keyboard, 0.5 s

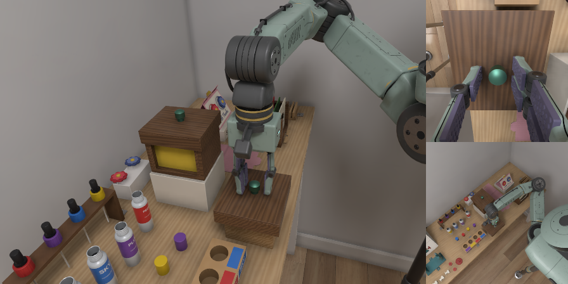R 51 378 440, 0 100 0, -93 0 36, 39. Base. Camera 497, -5 53 85, 100 9 0

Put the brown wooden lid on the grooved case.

> f2 x27
